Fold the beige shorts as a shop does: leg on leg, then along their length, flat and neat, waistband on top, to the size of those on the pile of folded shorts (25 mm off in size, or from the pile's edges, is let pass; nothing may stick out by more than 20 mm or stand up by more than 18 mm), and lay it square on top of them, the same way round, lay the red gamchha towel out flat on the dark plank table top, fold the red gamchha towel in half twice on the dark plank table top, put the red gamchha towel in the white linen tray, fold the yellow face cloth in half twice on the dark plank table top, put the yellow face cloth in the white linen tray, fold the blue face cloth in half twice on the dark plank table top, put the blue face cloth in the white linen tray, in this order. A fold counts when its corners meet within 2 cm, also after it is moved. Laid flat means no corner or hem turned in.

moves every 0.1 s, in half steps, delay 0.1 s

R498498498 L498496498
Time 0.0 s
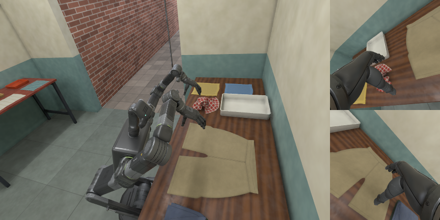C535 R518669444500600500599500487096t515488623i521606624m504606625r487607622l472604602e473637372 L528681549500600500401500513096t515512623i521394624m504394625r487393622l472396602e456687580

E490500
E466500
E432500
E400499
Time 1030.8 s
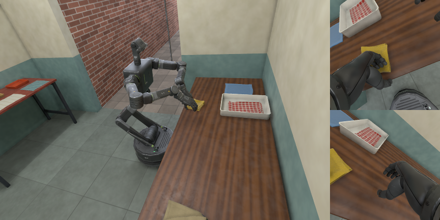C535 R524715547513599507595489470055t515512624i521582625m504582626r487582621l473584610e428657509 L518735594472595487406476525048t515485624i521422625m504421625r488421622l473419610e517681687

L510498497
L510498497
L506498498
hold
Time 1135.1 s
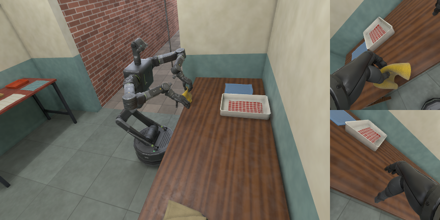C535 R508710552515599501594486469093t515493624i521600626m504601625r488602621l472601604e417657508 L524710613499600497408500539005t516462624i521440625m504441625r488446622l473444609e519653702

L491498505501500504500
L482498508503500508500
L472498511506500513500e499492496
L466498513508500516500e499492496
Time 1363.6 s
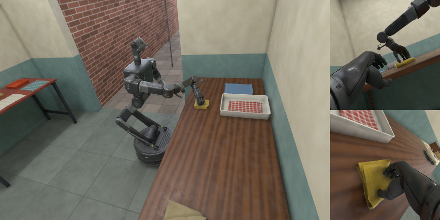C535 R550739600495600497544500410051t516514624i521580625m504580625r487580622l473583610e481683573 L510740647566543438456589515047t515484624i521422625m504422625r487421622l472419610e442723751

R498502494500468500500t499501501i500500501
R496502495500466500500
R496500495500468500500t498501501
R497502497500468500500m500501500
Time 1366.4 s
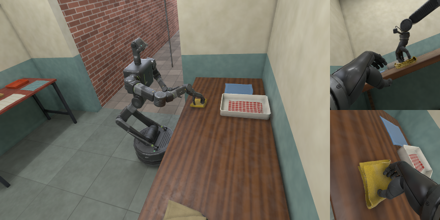C535 R545738599502600495593500538051t515514625i521579625m504580625r487580622l473583610e466679538 L510740647566543438456589515047t515484624i521422625m504422625r487421622l472419610e442723751

R490502501500468500500i500500501
R490502501500468500500
R490502501500468500500m501500500
R490502501500466500500t499498499
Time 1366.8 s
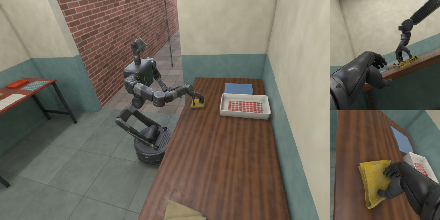C535 R544738599503600495582500557051t515514625i521580625m504580625r487580622l473583610e465677536 L510740647566543438456589515047t515484624i521422625m504422625r487421622l472419610e442723751

R488502502501466502500
R488502502501468502500
R488502502501468502500
R486502502500468500500i500501500
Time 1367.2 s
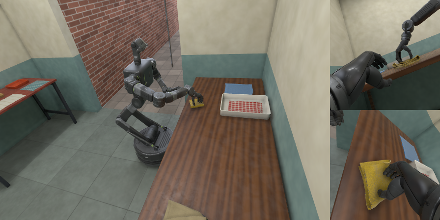C535 R542738600504600496568500573052t515513624i521579626m505580625r487580622l473583610e464678536 L510740647566543438456589515047t515484624i521422625m504422625r487421622l472419610e442723751

R487502504500466500500m499500500
R487502504500468500500
R487502504500468500500t500499501
R485502505501468502500e504506507
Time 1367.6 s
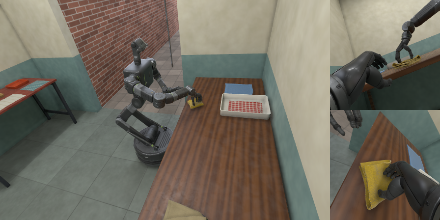C535 R540738601505600497551500586052t514513624i521580625m504580625r487580622l473583610e464680536 L510740647566543438456589515047t515484624i521422625m504422625r487421622l472419610e442723751

R485502505501468502500t501499501e505504509
R483502506500466500500
R483502506500466500500
R483502506501466502500t501500500
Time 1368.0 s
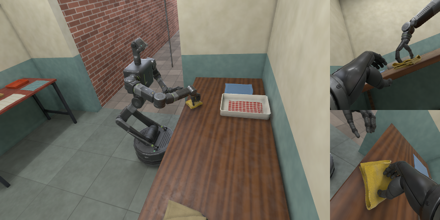C535 R537738602506600498531500595052t515513625i521580625m504580625r487580622l473583610e465681538 L510740647566543438456589515047t515484624i521422625m504422625r487421622l472419610e442723751

R483502506501468502500
R482502508500468500500m501500500
R482502508500468500500
R482502508498468501500
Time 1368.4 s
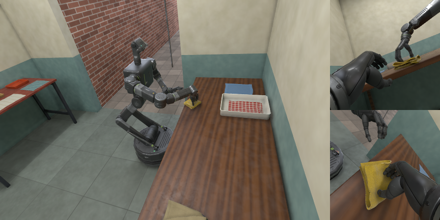C535 R534738603506600500511500599052t515513625i521580625m504580625r487580622l473583610e466683540 L510740647566543438456589515047t515484624i521422625m504422625r487421622l472419610e442723751

R481502506499468503500i500501500
R480502509501466502500
R479502507501466502500t501501499
R478502509500468500500e511496513
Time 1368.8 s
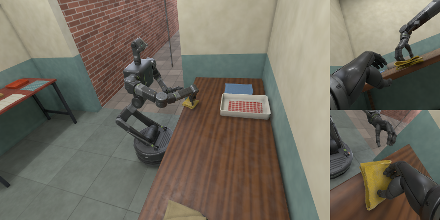C535 R531738604505600501489500599052t515513625i521580625m504580625r487580622l473583610e468684543 L510740647566543438456589515047t515484624i521422625m504422625r487421622l472419610e442723751

R478502509500468500500
R479502507500470500500t501501500
R483502506500476500500
R487502504500484500500m499500500
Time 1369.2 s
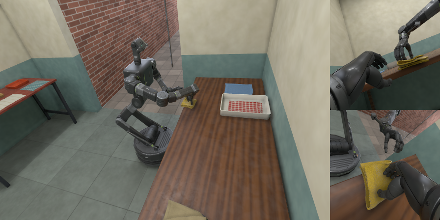C535 R527738606505600502469500595052t515513624i521580625m504580625r487580622l473583610e470683545 L510740647566543438456589515047t515484624i521422625m504422625r487421622l472419610e442723751

hold
hold
Rt500501501i501501500
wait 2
R498502501498498501500t500502500m501501501
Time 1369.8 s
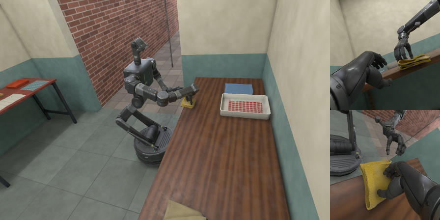C535 R526738607506600502465500594052t515513625i521580625m503580625r487580622l473583610e470684546 L510740647566543438456589515047t515484624i521422625m504422625r487421622l472419610e442723751

R496502501498494501500
R496502501500492500500
R494502502501490502500i500501500
R494502502501490502500t499501500
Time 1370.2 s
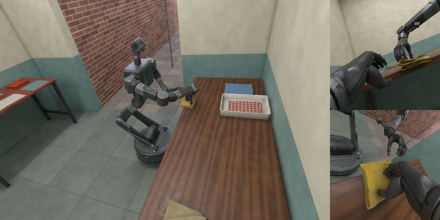C535 R526738607505600502462500592051t516514625i521580625m504580626r487580622l473583610e471683546 L510740647566543438456589515047t515484624i521422625m504422625r487421622l472419610e442723751

R494502502500490500500m500501500
R494502502500490500500
R492502503500488500500
R494502502500490500500
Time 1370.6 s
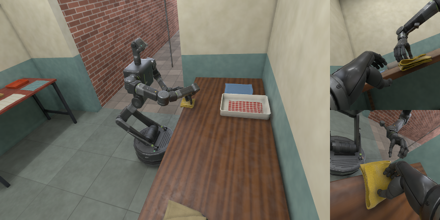C535 R525738607505600502456500590051t515514625i521580625m504580625r487580622l473583610e471684548 L510740647566543438456589515047t515484624i521422625m504422625r487421622l472419610e442723751

R496502501500494500500t500501499
hold
Rm500501500
R498502501500498500500
hold
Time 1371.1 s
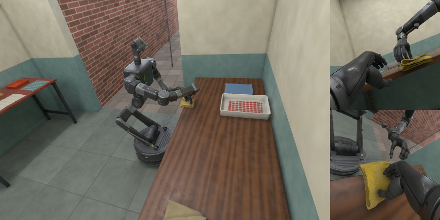C535 R525738608505600503452500588051t515514624i521580625m504580625r487580622l473583610e472684549 L510740647566543438456589515047t515484624i521422625m504422625r487421622l472419610e442723751

Rt500500501
R497492499
R497476499
R497460499t499500500
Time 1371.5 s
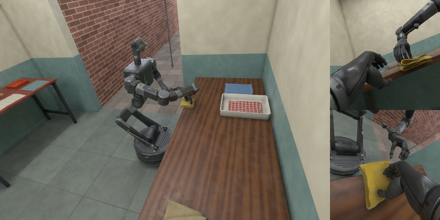C535 R525738608505600503452500588051t515514624i521580625m504580625r487580622l473583610e472683549 L510740647566543438456589515047t515484624i521422625m504422625r487421622l472419610e442723751

R497452499
R499458498500502500500t500500499i500499500e502474493
R499472496500504500500m500499500
R498482494500508500500
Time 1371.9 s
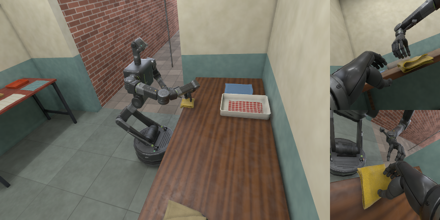C535 R525731608505600503452500588052t515514624i521581625m504581625r487580622l473583610e472680547 L510740647566543438456589515047t515484624i521422625m504422625r487421622l472419610e442723751

R496488493501510502500t500500501
R495490491501514502500
R494490487501518502500 L497498499
R493490485502520499500 L497498497
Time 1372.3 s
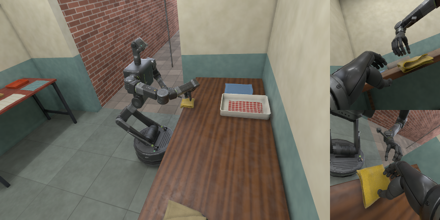C535 R524728607504600502458500591051t515514625i521580625m504580625r487580622l473583610e471678545 L510740647566543438456589515047t515484624i521422625m504422625r487421622l472419610e442723751

R495490485502524499500
R492492484501526502500
R492494482501528502500
R492494482503530501500 L497498499
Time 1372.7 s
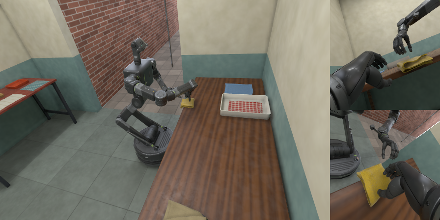C535 R523726604504600502473499596051t515514625i521580625m504580625r487580622l473583610e467678539 L510740646566543438456589515047t515484624i521422625m504422625r487421622l472419610e441723751

R492494482503530501500 L497498497
R492492482503532501500e472490467
R492494482501534502500
R492494482501534502500 L499498498
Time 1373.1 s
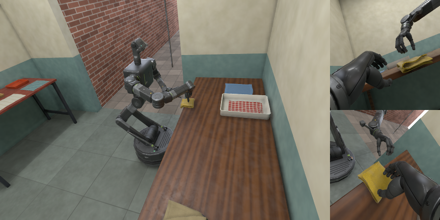C535 R522725600504600503493498600051t515514625i521580625m504580625r487580622l473583610e461678533 L510740646566543438456589515047t515484624i521422625m504422625r487421622l472419610e441723751

R492496482503534501500 L497500497
R491496480503536501500
R492496482503536501500 L497498497
R491496484503536501500
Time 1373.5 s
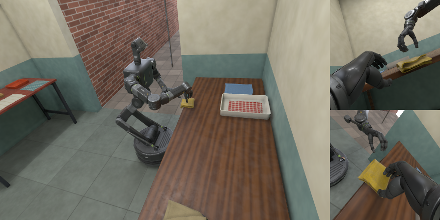C535 R521725597503600503518497598051t515514625i521580625m504580625r487580622l473583610e455677527 L509740646566543438456589515047t515484624i521422625m504422625r487421622l472419610e441723751

R492496484503536501500 L499498496
R493496485503534501500 Lt500501500m500499500l500499500
R494496487503532501500e477486480
R494498489503532501500e480484484 L497498499
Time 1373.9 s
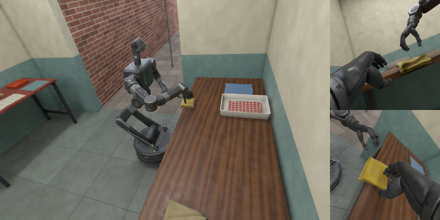C535 R519724594503600504541495591051t515514625i521580625m504580625r487580622l473583610e449675522 L509740645566543438456589515047t515484624i521422625m504422625r487421622l472419610e441723750

R494498489503532501500 L497498497
R494498494503528501500
R494498496503526501500 L497500497
R495498497503526501500
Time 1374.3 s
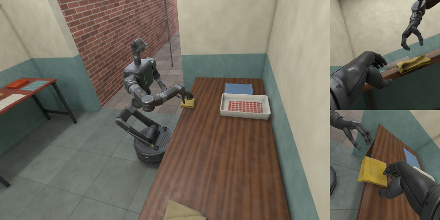C535 R518724592503600505559494580051t515514625i521580625m504580625r487580622l473583610e445673519 L509740645566543438456589515048t515485624i521422625m504421625r487421622l472419610e441724750

R495500497503524501500 L499500496
R494500500504522501500 Li500499500r500499500
R492500501506524498500 L499498496
R492500501506520498500
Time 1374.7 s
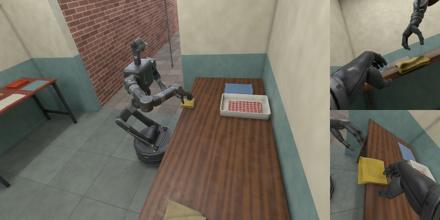C535 R517724592503600507572493569051t515514625i521580625m504580625r487580622l473583610e443673517 L508740644566543438456589515048t515485624i521422625m504421625r487421622l472419610e440724749

hold
hold
L500500500
hold
hold
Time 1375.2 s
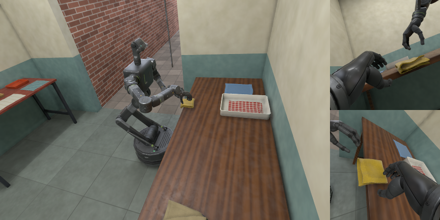C535 R516724592505600509577491563051t515514625i521580625m504580625r487580622l473583610e441673516 L508740644566543438456589515048t515485624i521421625m504421625r487420622l472419610e440725749

hold
hold
R501500502
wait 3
R494498500503512497500 L499498498
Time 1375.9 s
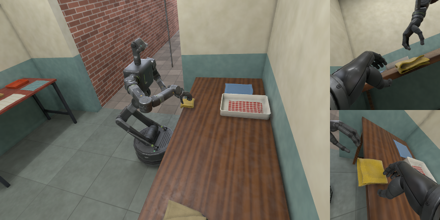C535 R516724592505600509577491563051t515514625i521580625m504580625r487580622l473583610e441673516 L508740644566543438456589515048t515485624i521421625m504421625r487420622l472419610e440725749

R488498502506522494500 L499498496
R482500504510528491500 L498498494
R480502504511528490500 L496498495499500498500t500501500m500499500
R478504505513526489500 L498500494
